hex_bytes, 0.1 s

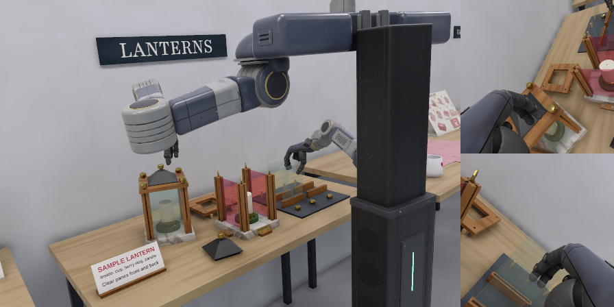R 220 430 1451, -20 96 21, -67 -29 69, 30, tips 15 24 125, 23 70 126, 6 69 126, -10 40 66, -22 39 60. L -204 265 1126, 1 100 0, -3 0 -100, 62, tips 15 -8 125, 24 -85 125, 6 -85 126, -10 -40 66, -21 -39 60. Base. Camera 591, -2 23 97, 100 8 0

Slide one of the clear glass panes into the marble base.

800800800800800800B018008008008008008008008008008008008008008008008008008008008008005A3800800800800800800800800800800800800800800800800800800
